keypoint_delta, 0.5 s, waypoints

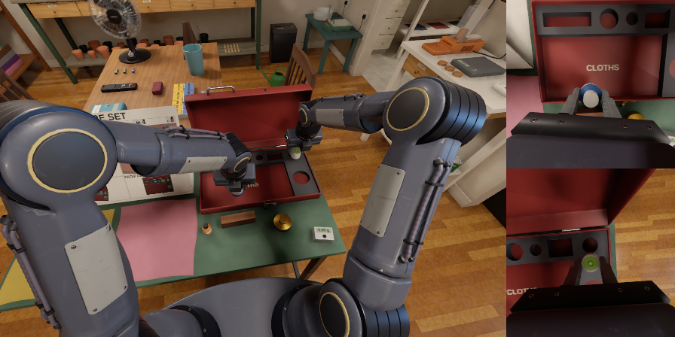R 160 598 556, -4 97 26, 99 0 16, 32. L -52 580 387, -2 97 24, 100 0 5, 39. Base. Head -9 52. Camera 675, 0 78 62, 100 0 0

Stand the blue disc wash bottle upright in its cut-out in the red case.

R498508519506500502494500500 L533512622488499506498499495 B500500500 E499500
